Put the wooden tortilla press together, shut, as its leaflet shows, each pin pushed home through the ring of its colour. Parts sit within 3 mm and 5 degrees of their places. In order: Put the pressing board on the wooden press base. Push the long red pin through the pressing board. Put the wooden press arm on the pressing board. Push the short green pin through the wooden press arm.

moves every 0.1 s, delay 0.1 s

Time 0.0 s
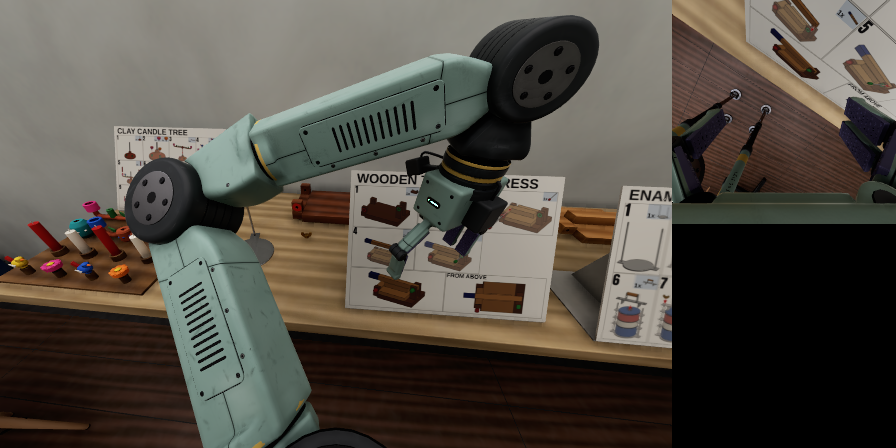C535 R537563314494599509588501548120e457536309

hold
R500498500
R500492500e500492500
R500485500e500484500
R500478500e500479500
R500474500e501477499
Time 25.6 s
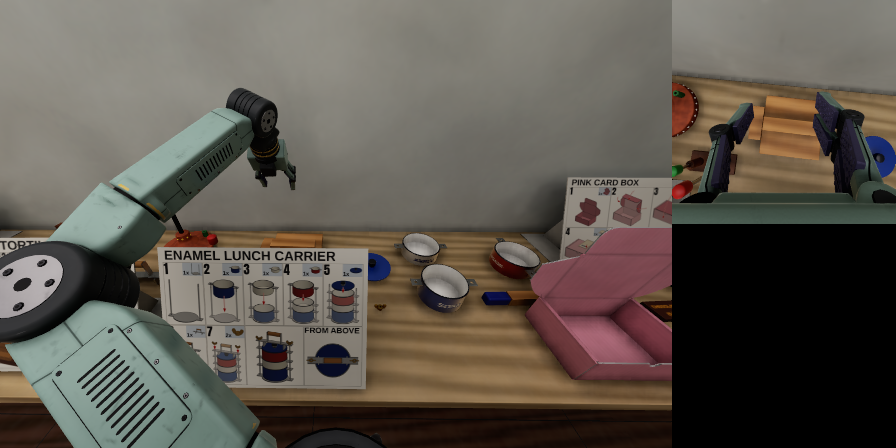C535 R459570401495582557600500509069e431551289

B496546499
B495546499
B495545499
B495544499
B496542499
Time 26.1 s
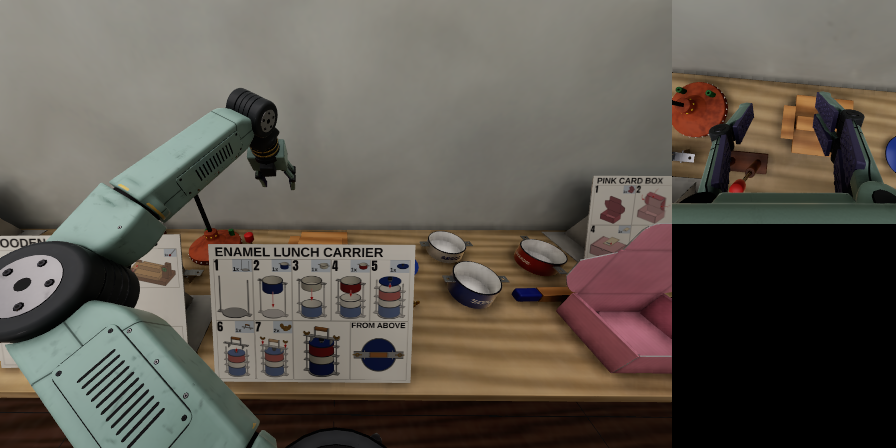C535 R459570401495582557600500509069e431552289

B496541499
B496540499
B496540499
B496538499
B496537499
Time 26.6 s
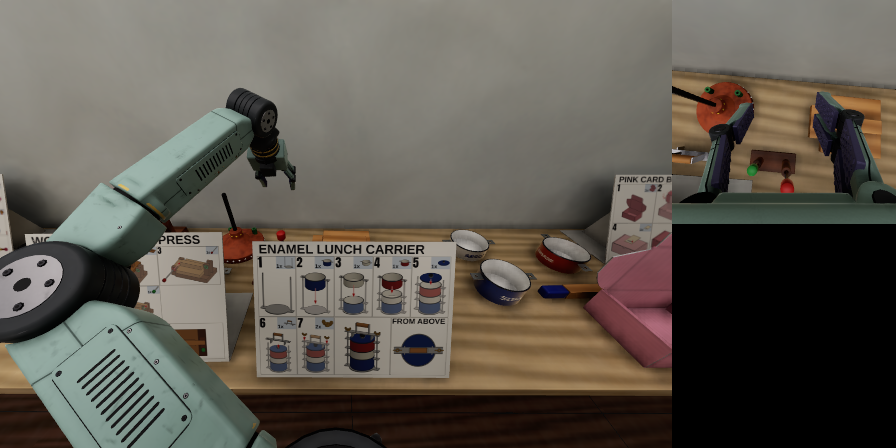C535 R459570401495582557600500509069e431552289

B497535499
B497533499
B497531499
B497530499
B497528500
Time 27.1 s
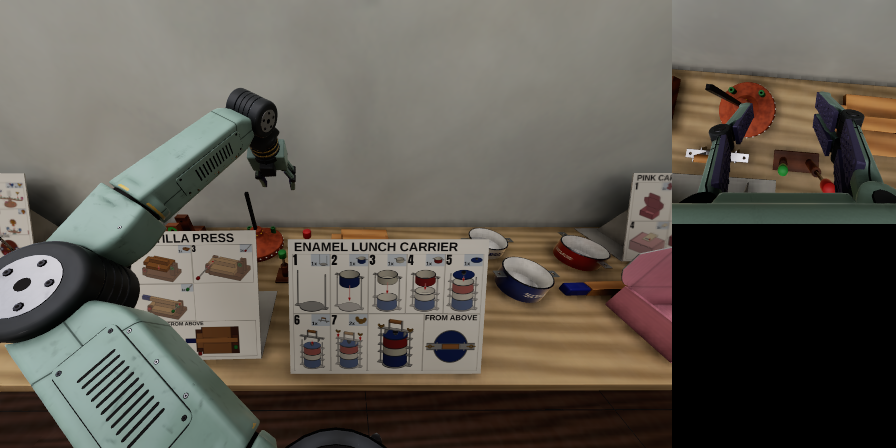C535 R459570401495582557600500509069e428551288

B497526500
B497524499
B498522499
B498520500
B498517500
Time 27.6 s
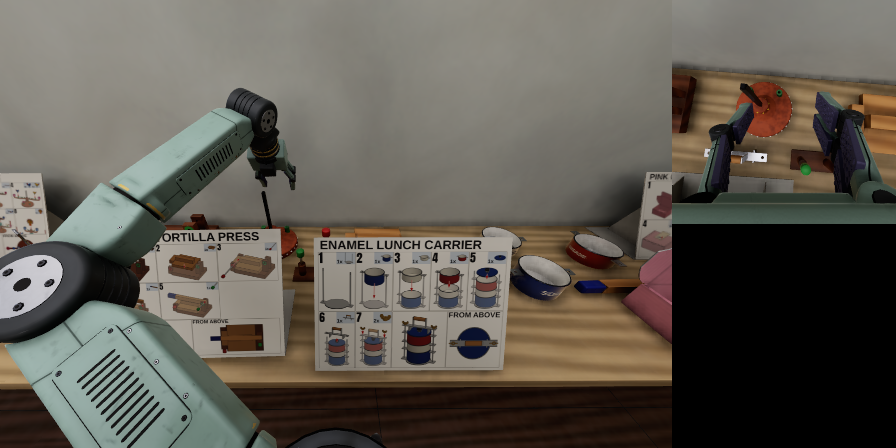C535 R459570401495582557600500509069e430552289

B498515499
B499513499
B499511500
B499509500
B499506500
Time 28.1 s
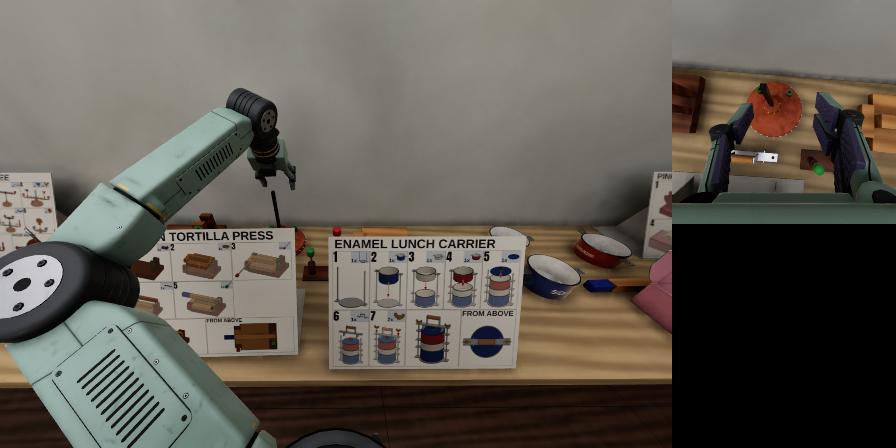C535 R459570401495582557600500509069e429551289

B500504500
hold
hold
hold
hold
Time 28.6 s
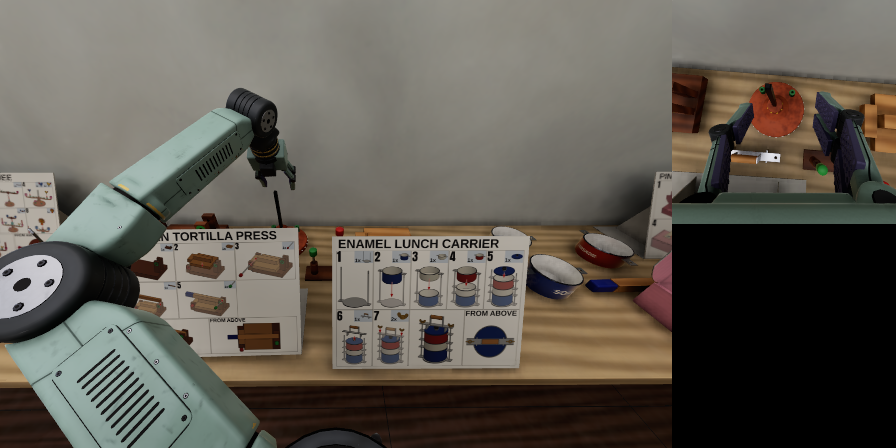C535 R459570401495582557600500509069e428551289

hold
hold
R503502501499501500500
R509508502497505500500
R517515504495509501500e506499508
R526523505493514501500e509497512
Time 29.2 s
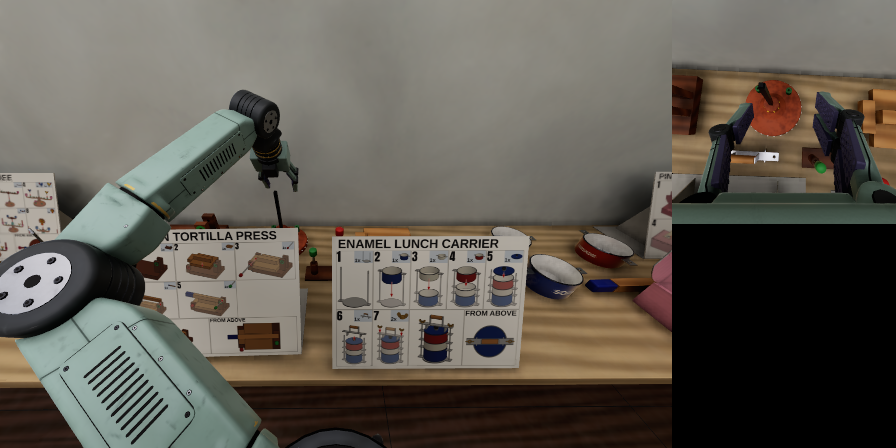C535 R462572401497584554600501504069e429552290

R535528505491519501500e512497516
R541532505490523500500e516498522
R547535504489526499500e520498524
R553537502489529498500e523497525
R556536501490531497500e527497527
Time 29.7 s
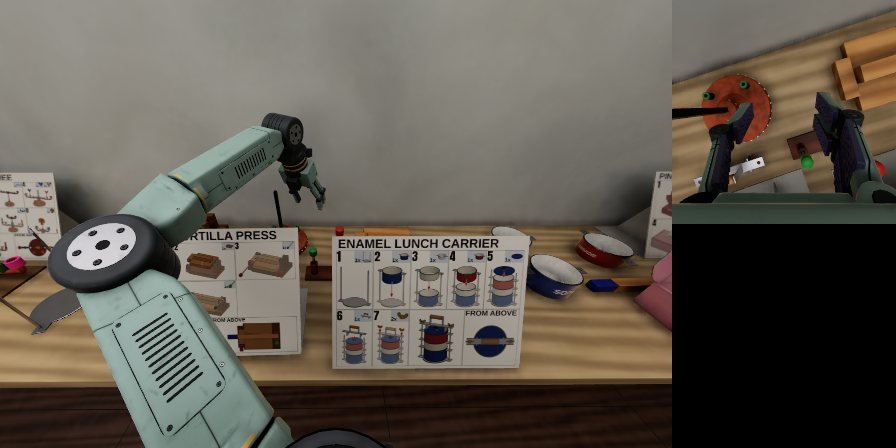C535 R480587404513591538595499469069e437550300

R558534500492532496500e529497526
R557530500495531495500e531498526
R556526500497531493500e533497524
R555521501500530492500e534497523
R550515502503527492500e532497519
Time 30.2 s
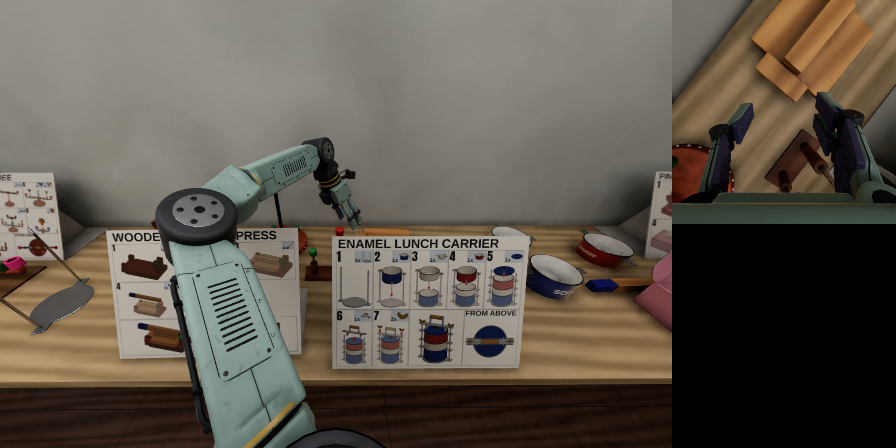C535 R511604404536593511562486423069e453549314

R547511504505524492500e533497517
R543507506506522492500e532497514
R540503507508520492500e531496512
R535501507509517493500e527496509
R529499507509514494500e523497507
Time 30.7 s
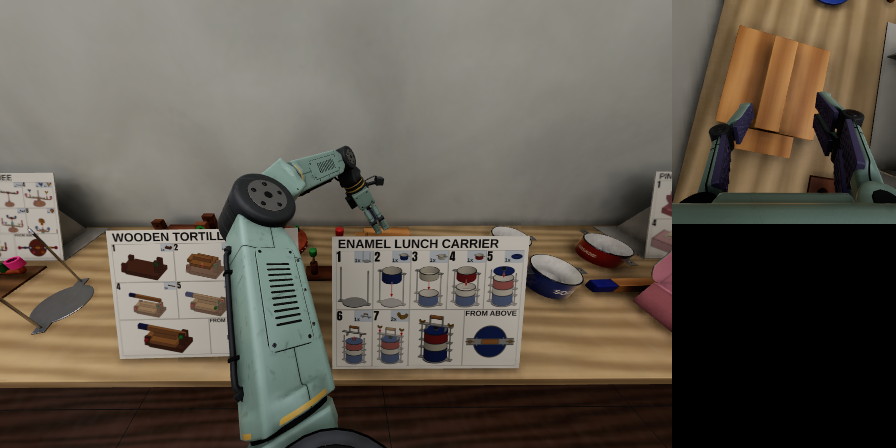C535 R537610407552585499517489402069e471547323

R525497506508511495500e519496505
R519497505506508496500e514498504
R513498504504505498500e510499502
R506499503503503499500e505500501
hold
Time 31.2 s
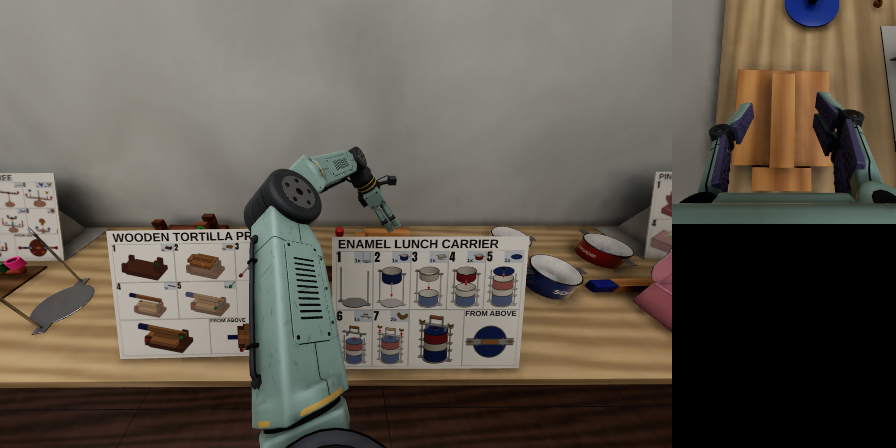C535 R548609410557582500500499400069e481547326

hold
hold
hold
R503510499500500500488
R505521499e494515505
R507529500499500500500e493524507
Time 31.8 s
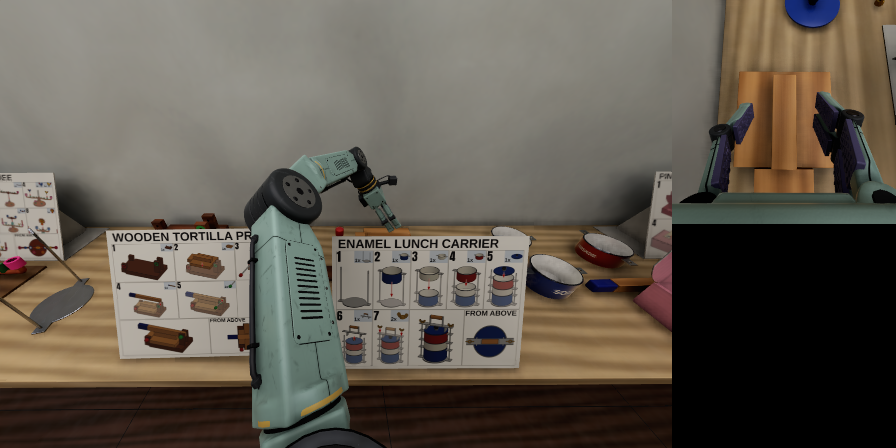C535 R548610410558582500500500400067e481547327

R507531501e496523507
R508528500
R508521499
R505515499
R503512500
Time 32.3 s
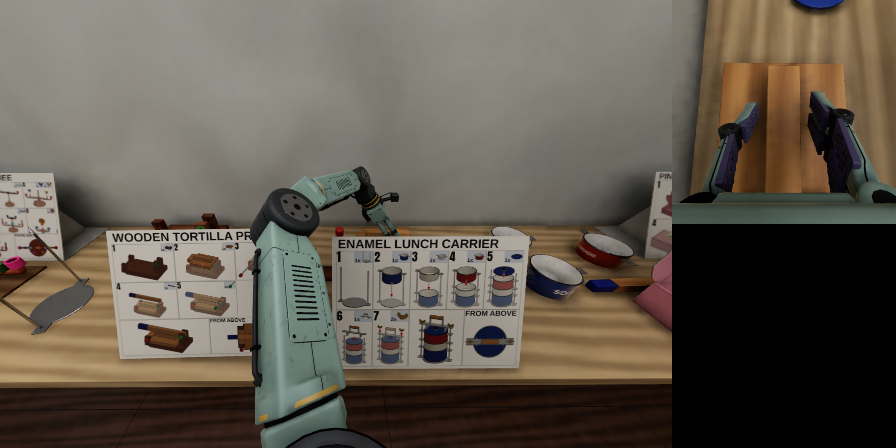C535 R552624410558582499500499400057e479557330

R502506501
R501502500
hold
hold
hold
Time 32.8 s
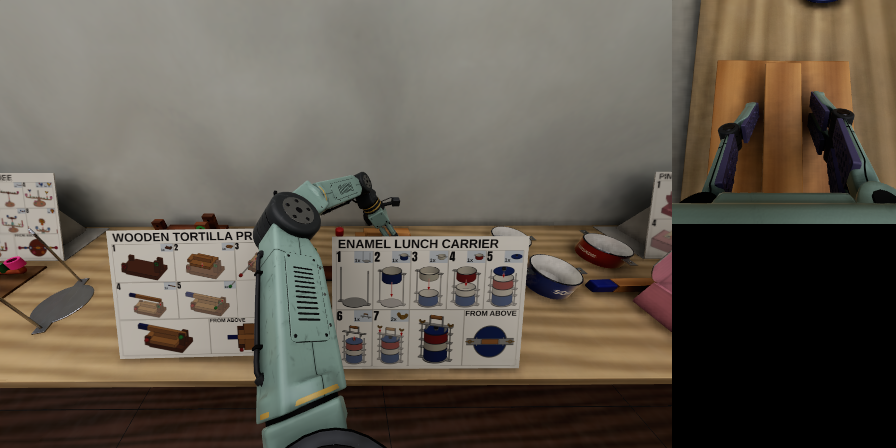C535 R553628410558582500500500400057e480559330

R500500500500500500460
R500500500500500500460
R500500500500500500460
R500500500500500500460
R500500500500500500460
R500500500500500500460
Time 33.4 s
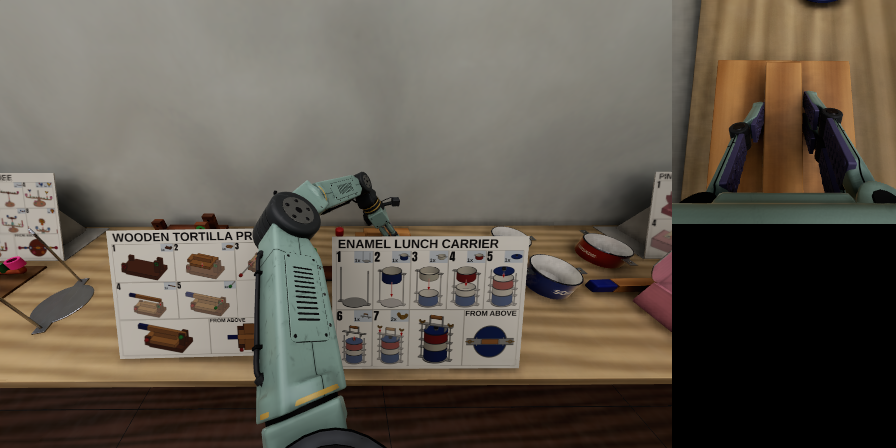C535 R553628410558582500500500400040e480559330

R500499500
R500494500
R500487500
R500478500
R500470499
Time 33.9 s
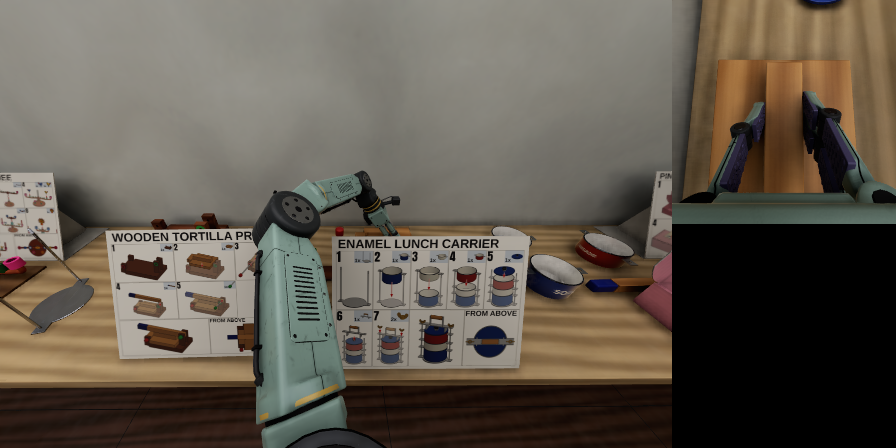C535 R553626410558582499500499400040e480558330

R500459497e497486495
R501452494
R502448492e496484493
R503447489e492490494
R502449488e491494495
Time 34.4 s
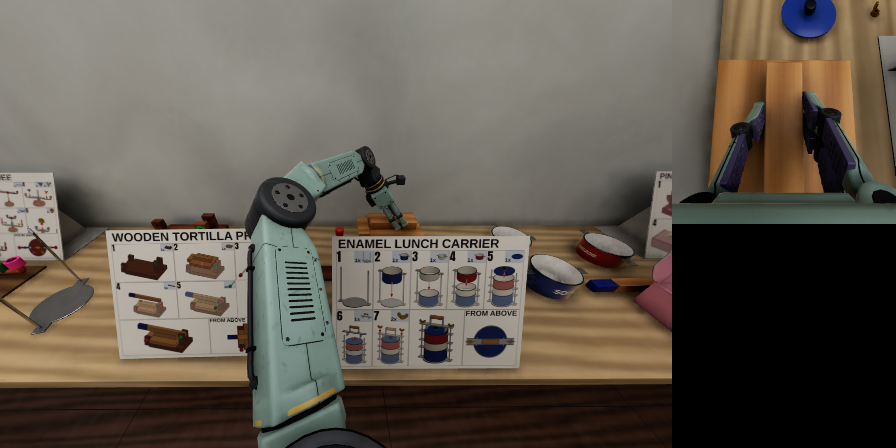C535 R554605408558582500500500400040e478550327

R503450486e493495496
R504450483e493497496
R504451481e494498498
R504452479e495498498
R505455477e496498498
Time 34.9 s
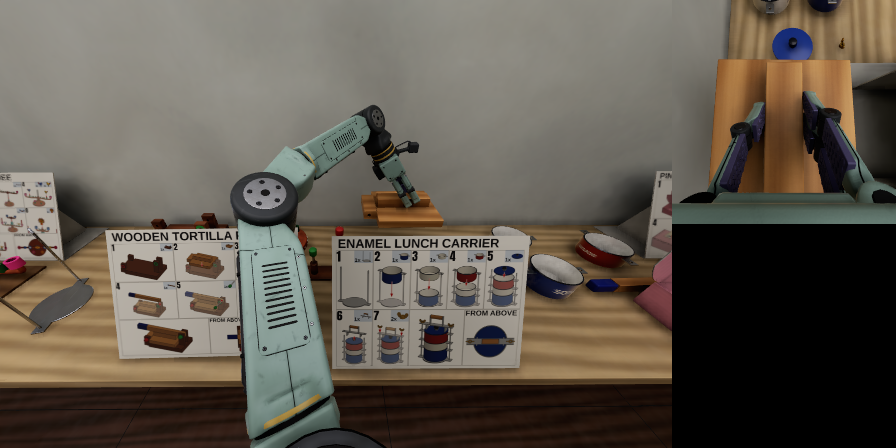C535 R556579400557582500500500400040e474547324

R506458475e496498497
R506463475e497497497
R505473477e497499498
R504482482e498501500
R502491490
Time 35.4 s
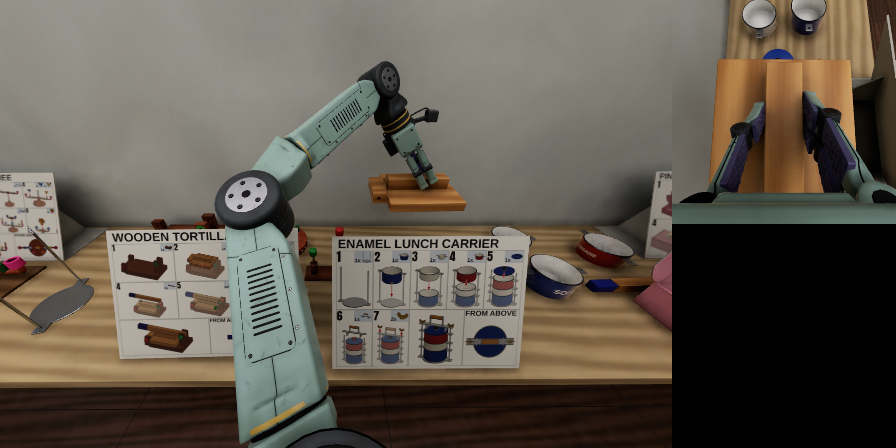C535 R558559387558582500500500400040e471546323

hold
R500499500500501500500
R500498500
hold
hold
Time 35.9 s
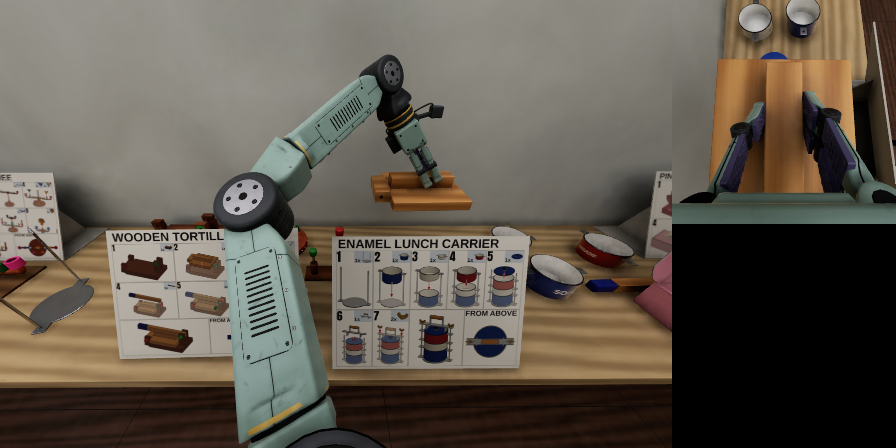C535 R559557385558581500499500400040e471547323

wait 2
B500502500
B500504500
B501506500
B501509500
B501511500
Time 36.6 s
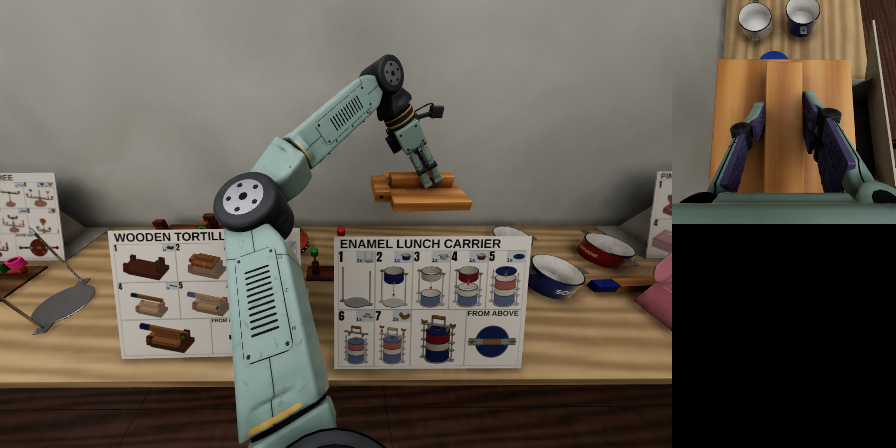C535 R559557385558581500499500400040e471547323

B501513500
B501515500
B501517500
B502519500
B502521500
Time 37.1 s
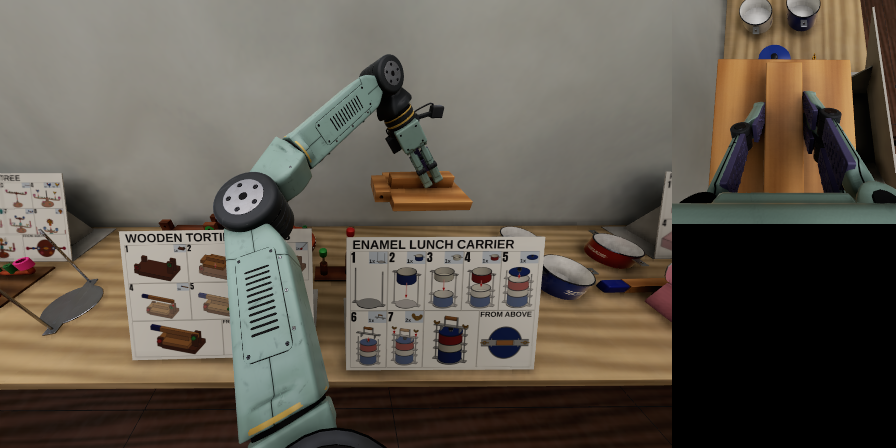C535 R559557385558582500499500400040e471547323

B502523500
B502525500
B502527500
B502528500
B502530501
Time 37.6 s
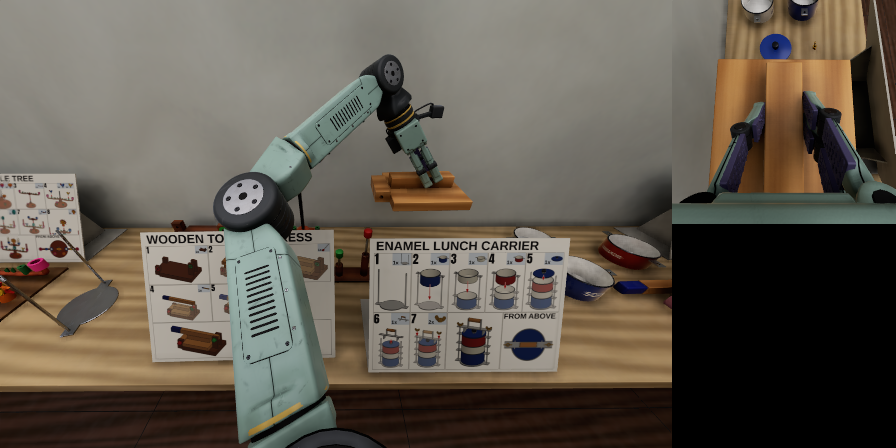C535 R559557385558581500499500400040e471547323

B503532501
B503534500
B503535500
B503536500
B503538500
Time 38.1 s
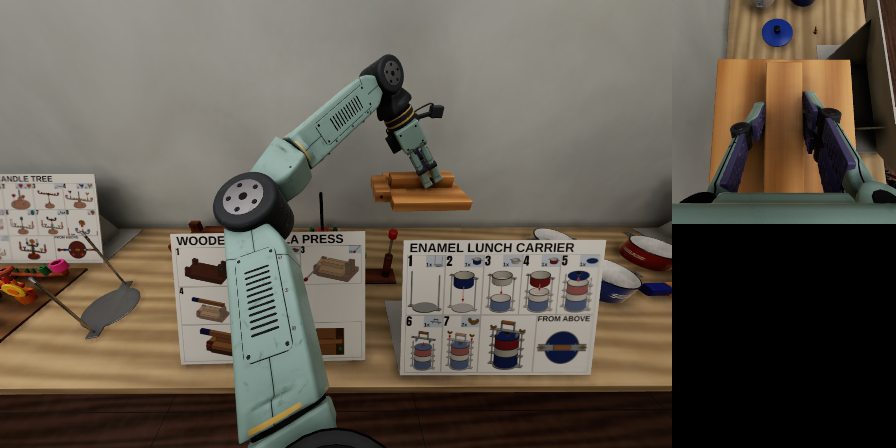C535 R559557385558581500499500400040e471547323

B503539500
B503540500
B503541500
B503542500
B503543501
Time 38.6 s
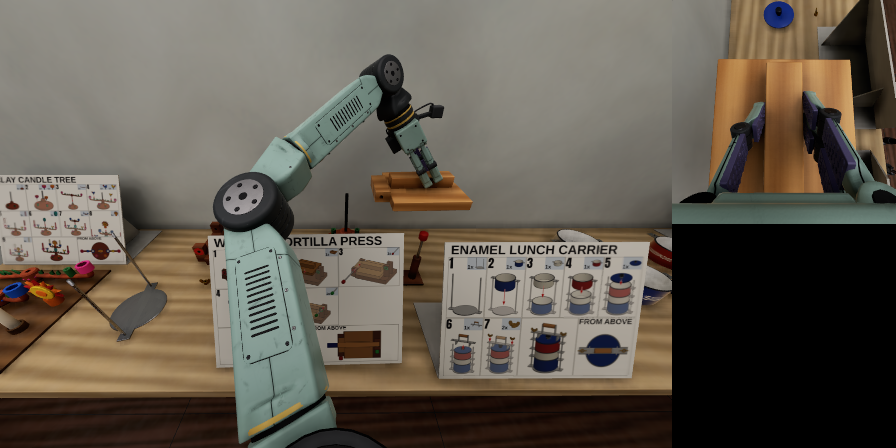C535 R559557385558582500499500400040e471547323

B504545501
B504546500
B504545500
B504545500
B504546500
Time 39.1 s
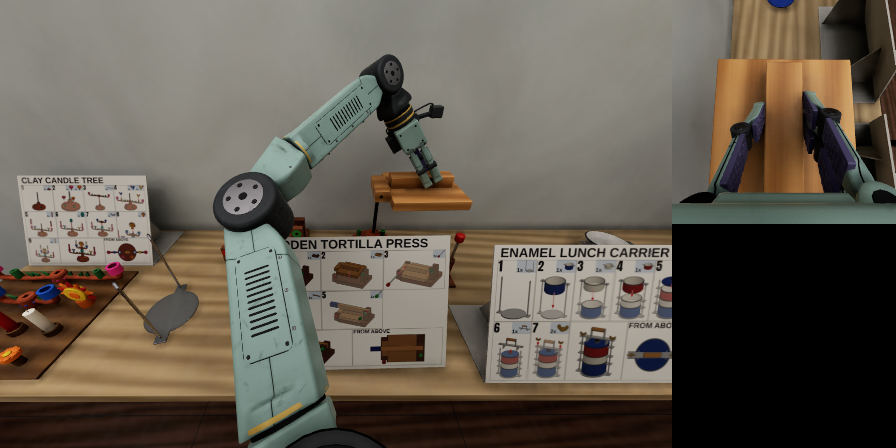C535 R559557385558581500499500400040e469547323

B503547500
B503547501
B504547501
B504547500
B504548500
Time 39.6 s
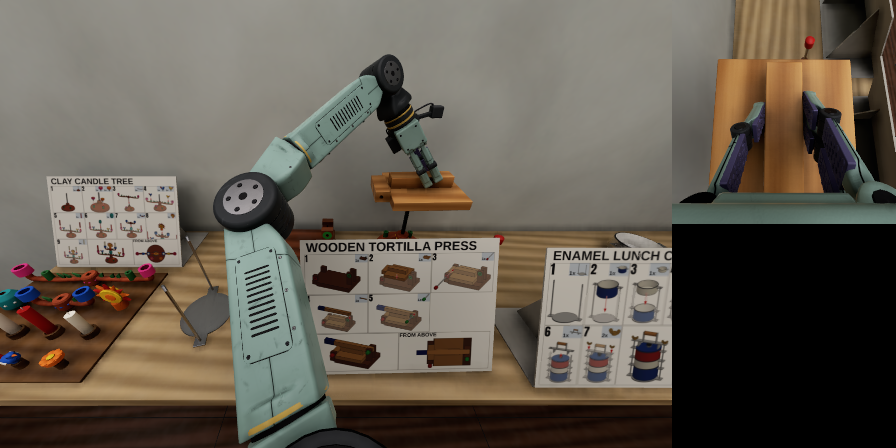C535 R559557385558581500499500400040e471547323

B504547500
B504547500
B504546500
B503545500
B503545500
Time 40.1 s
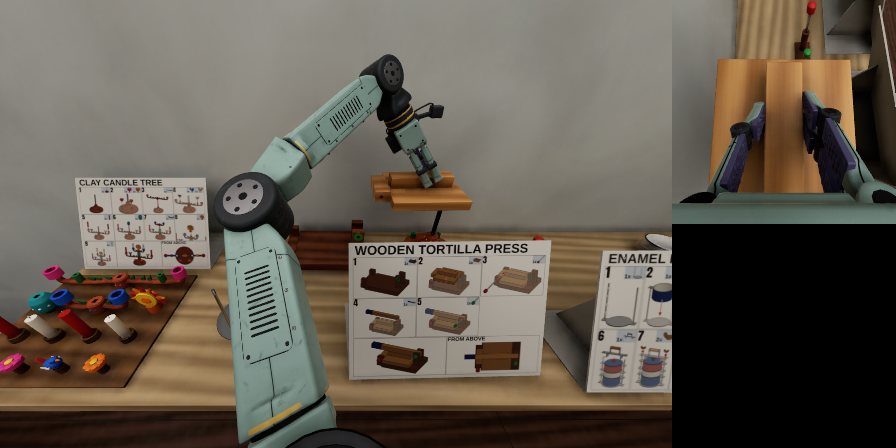C535 R559557385558581500499500400040e471547323

B504544500
B504543501
B503542501
B503542500
B503541500
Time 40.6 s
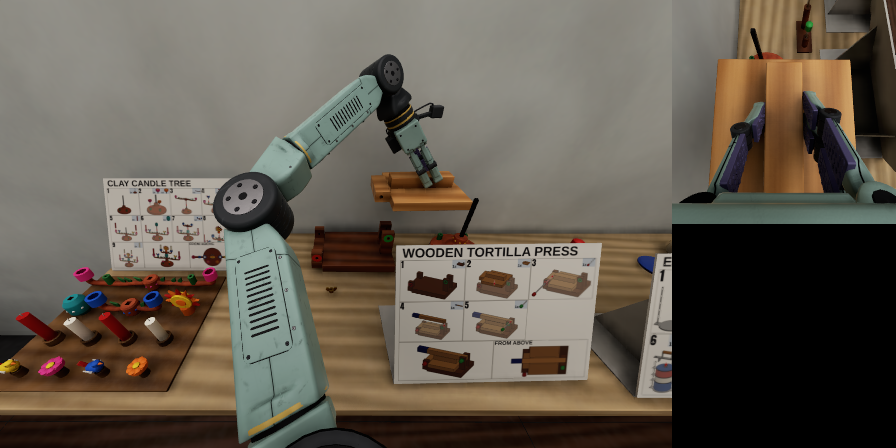C535 R559557385558582500499500400040e471547323

B503540500
B503539500
B503536500
B503534500
B503534500
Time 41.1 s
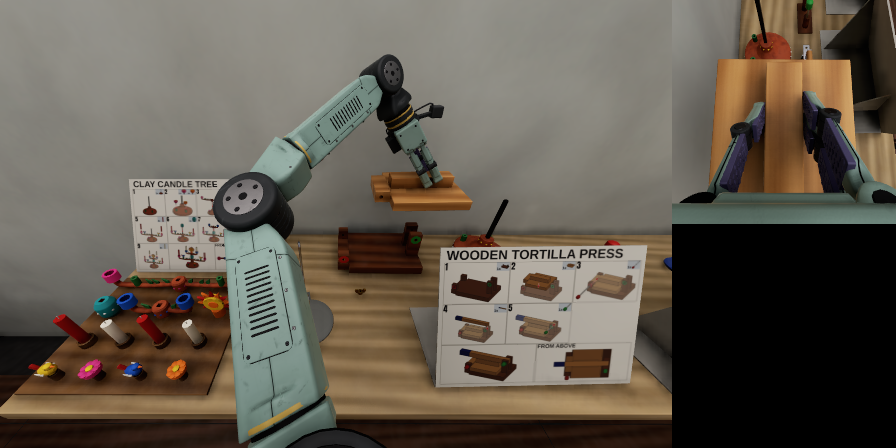C535 R559557385558581500499500400040e471547323

B503533500
B503531501
B502529501
B502527500
B502525500
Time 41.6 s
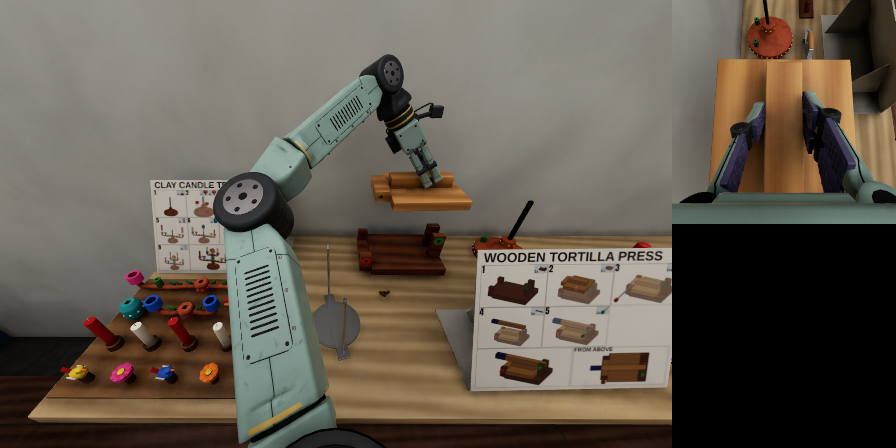C535 R559557385558581500499500400040e471547323

B502523500
B502521500
B502520500
B501517500
B501515500
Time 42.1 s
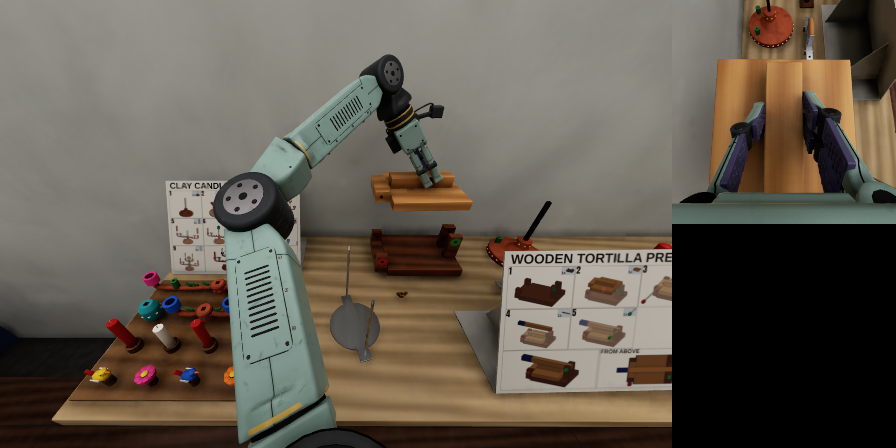C535 R559557385558581500499500400040e471547323

B501513500
B501512500
B501509500
B500507500
B500504500
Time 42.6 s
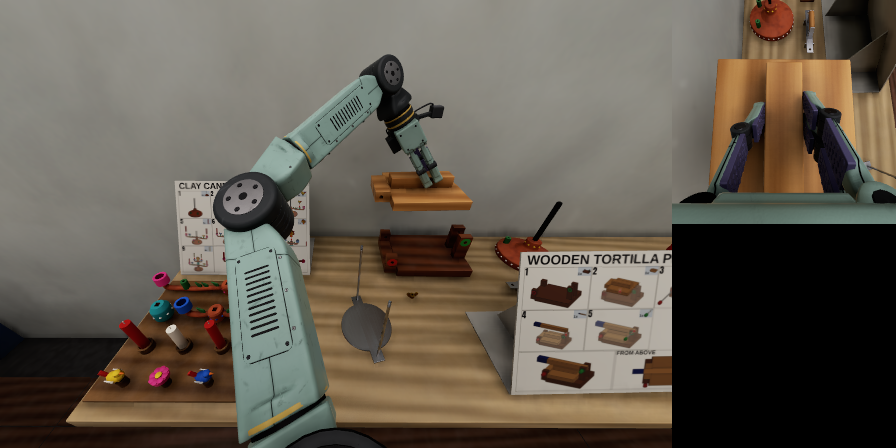C535 R559557385558581500499500400040e471547323

B500503500
hold
hold
hold
R504506493
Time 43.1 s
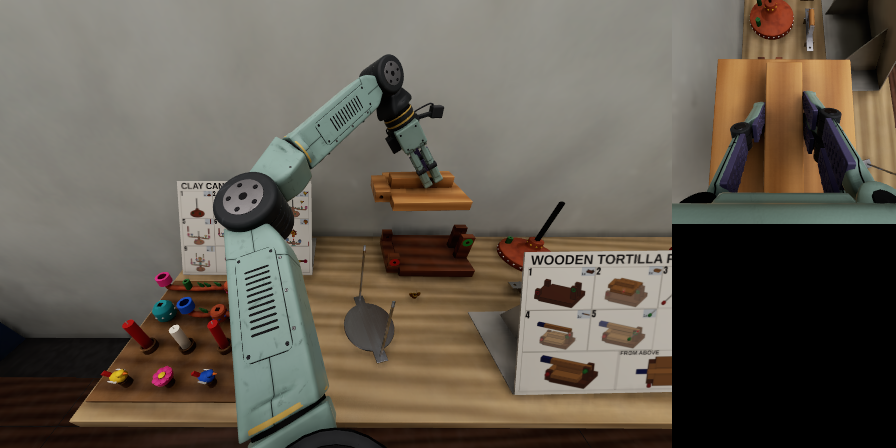C535 R559557385558581500499500400040e471547323

R507515485
R510526480
R511533477
R510539477
R508542477
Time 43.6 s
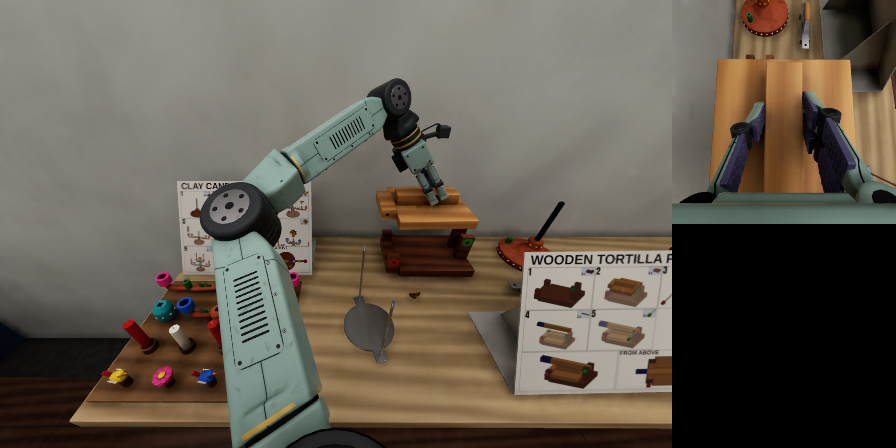C535 R564568378558581500500500400040e465551322

R505540478499500500500
R504537480
R502528484
R501519488
R500509493
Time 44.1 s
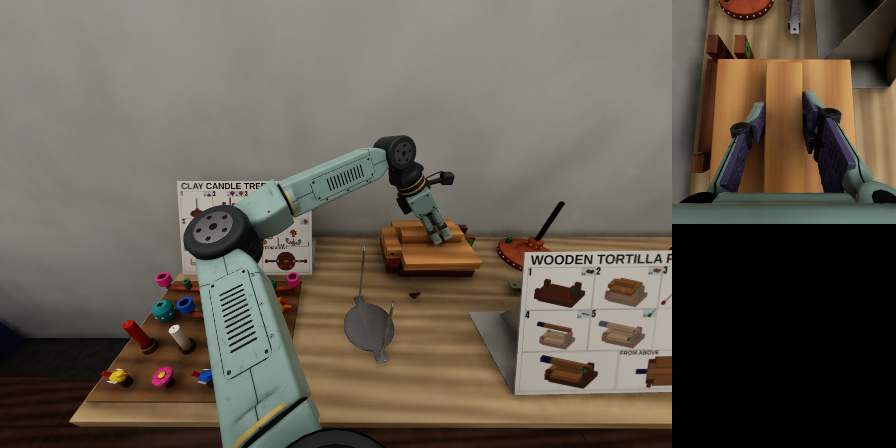C535 R567589367558581500500500400040e456560321

hold
R499498500
hold
hold
R503499511
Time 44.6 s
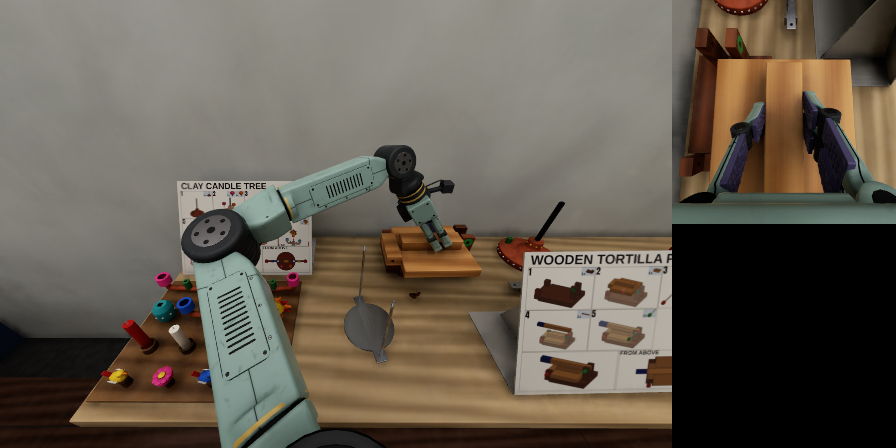C535 R567592365558581500500500400040e455562321

R507499523500500501500
R511500534
R514501540501500502500
R515503544
R514505542
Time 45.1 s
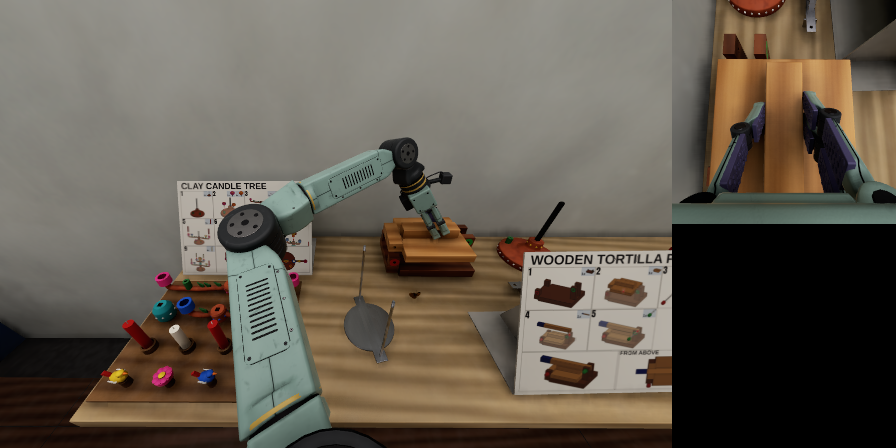C535 R572593381556583499499499400040e466563327

R511511534
R508517524
R504523514
R501525506
R500522502
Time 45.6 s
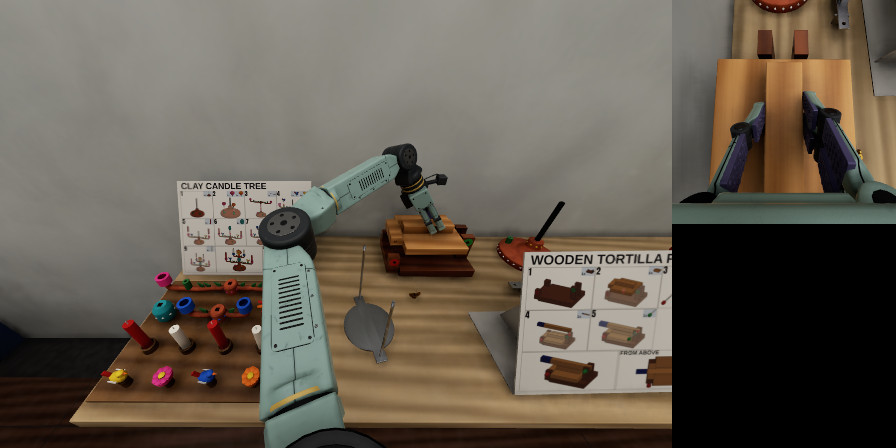C535 R577601395557582499499500400040e479568332

R499514500
R499506499
hold
hold
R500498499
hold
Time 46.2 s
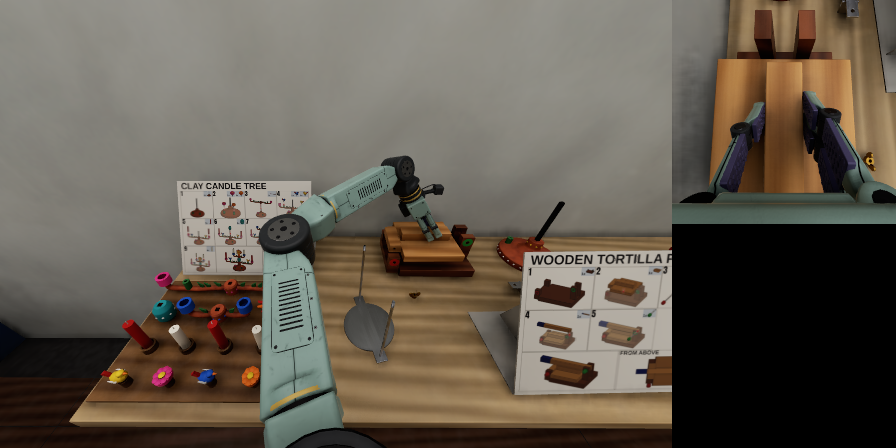C535 R577609395557582500499500400040e479572333

hold
R500499500499500501500
R500501499
R500504499
R499507499
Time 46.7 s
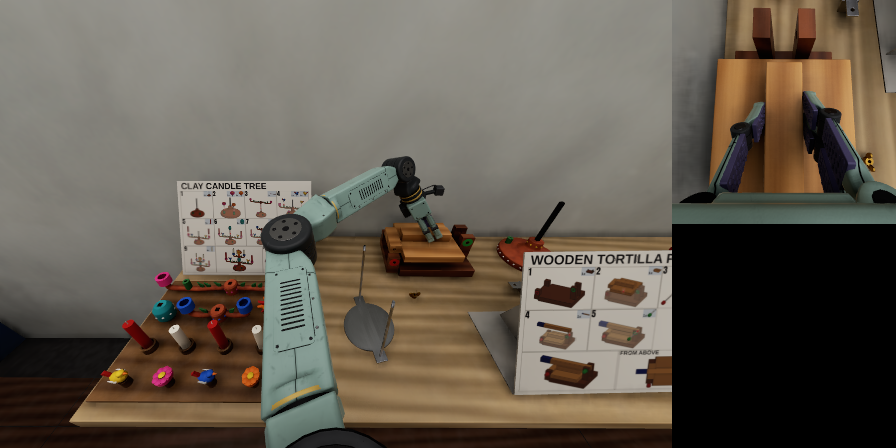C535 R577610395556583499499499400040e479572333

R499509500
R500511500
R500512500
R499510500
R499506500
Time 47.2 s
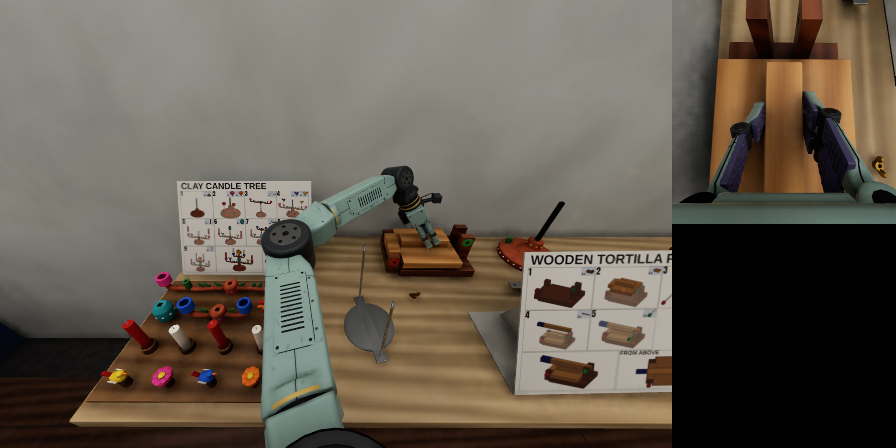C535 R578617395556583499499499400040e479575333

R499502499
hold
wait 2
R500500500500499499517
hold
hold
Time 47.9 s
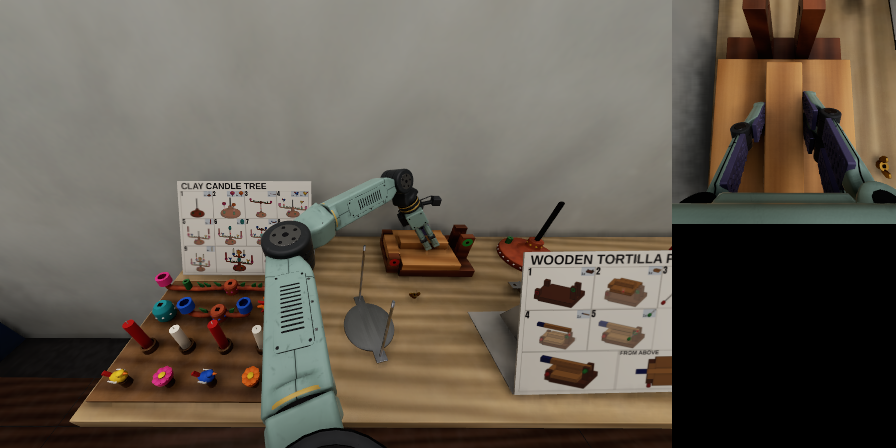C535 R577618395556583500499500400040e478576333

R500501500499500500500
hold
hold
R499496500
R496488500
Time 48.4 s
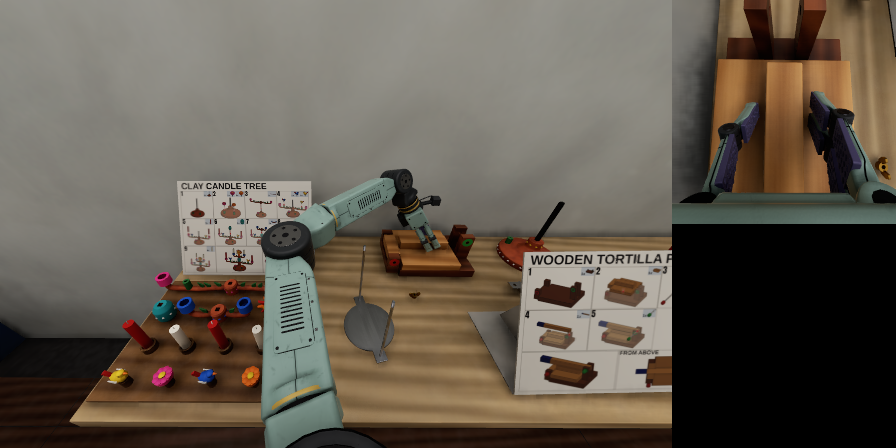C535 R577618395556583499500499400057e478576333

R493478500
R490472500
R489467498501500501497
R488466494500499501500
R487464488500498501500
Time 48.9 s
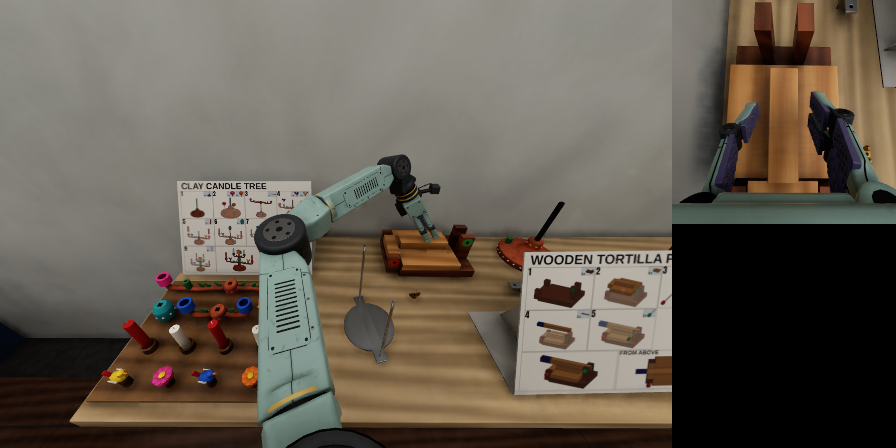C535 R574608395556583499500499400057e476570332

R486463481500498501500
R487464476500497501500e480474487
R489468474500497501500
R491475477
R495483482
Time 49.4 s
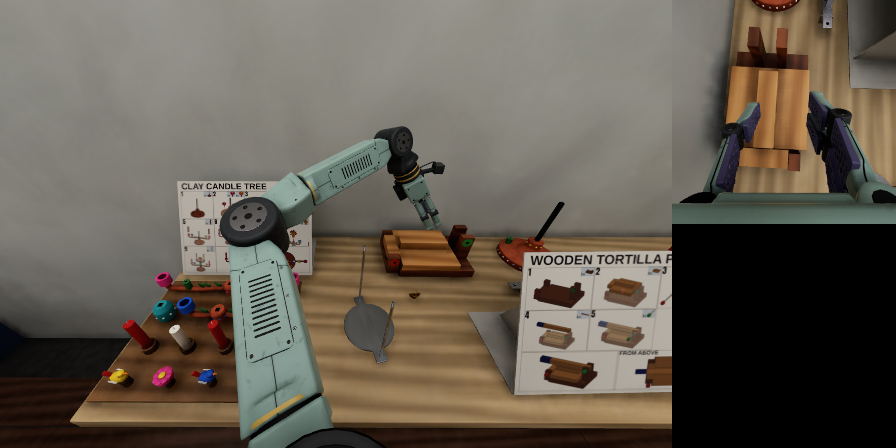C535 R567588385554584503505500400054e467558326

R498489488499501499500
R499495494
hold
hold
hold
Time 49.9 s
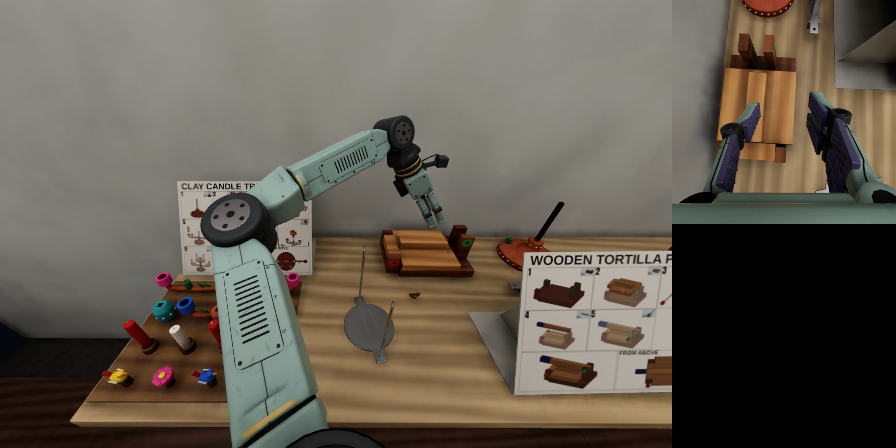C535 R565583379555584502505500400054e463556323

hold
B499498501
B499496501
B498493502
B497491503
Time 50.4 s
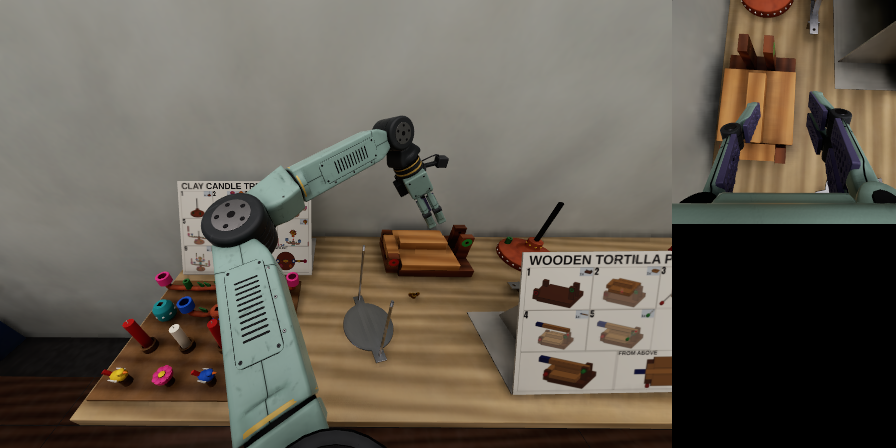C535 R565583379555584502505500400054e463556324

B497489504
B496487504
B495485505
B495483505
B494480506
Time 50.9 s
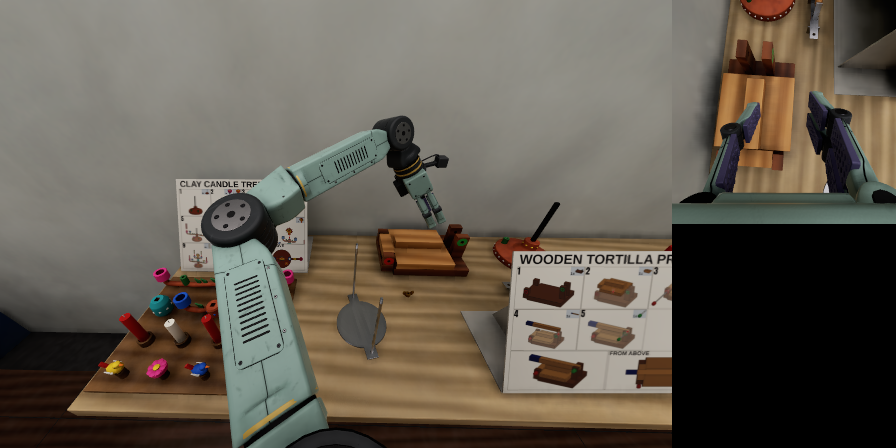C535 R565583379555584502505500400054e463556324

B493478507
B493476508
B492474508
B492473509
B491471510
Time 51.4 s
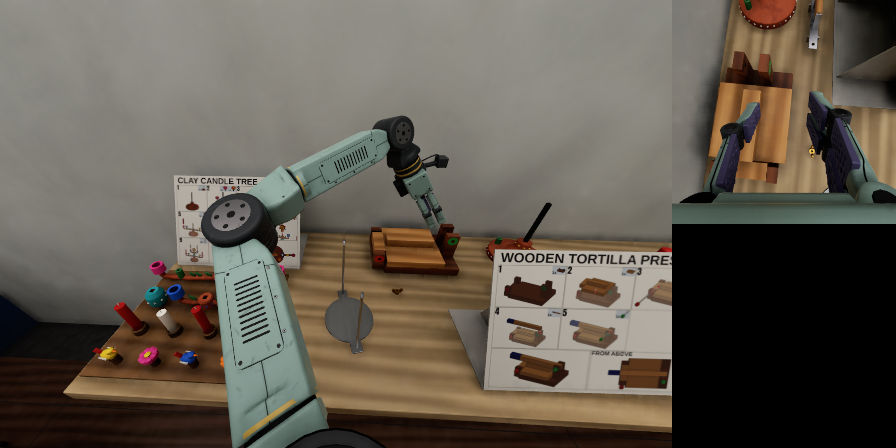C535 R565583379555584502505500400054e462556324

B491469510
B490467510
B490466511
R500500500 B489464512
B489463512
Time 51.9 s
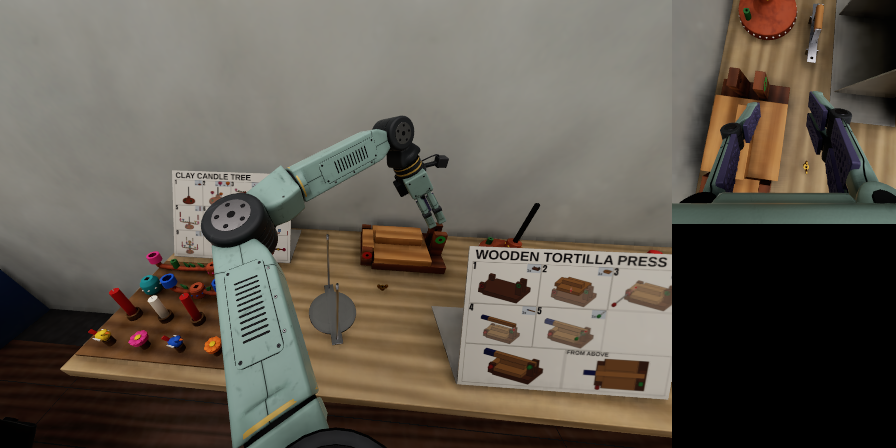C535 R565583379555584502505500400054e462556324

B488461512
B488460513
B488458513
B488457514
B487458514
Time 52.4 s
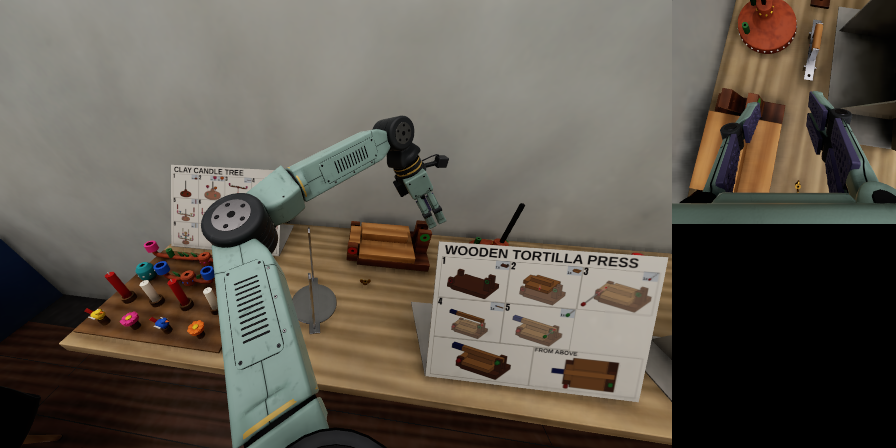C535 R565583379555584502505500400054e462556324

B487456514
B486455514
B487454515
B487454515
B486454515
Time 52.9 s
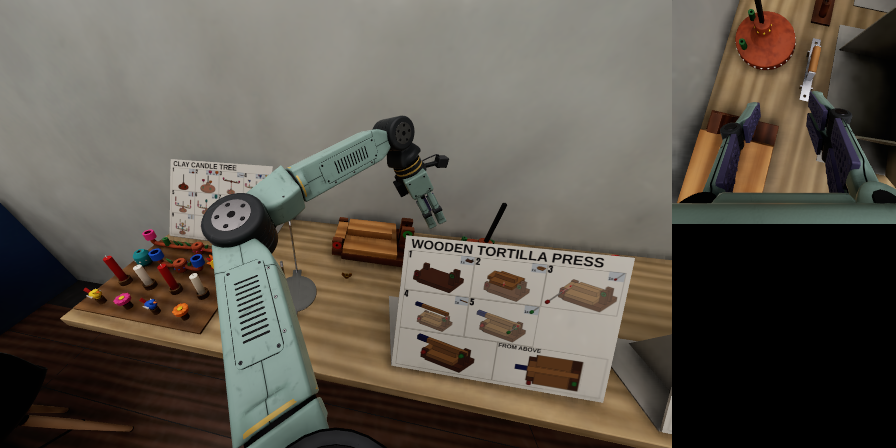C535 R565583379555584502505500400054e463556324

B486453515
B486453515
B486452515
B486453515
B486454515
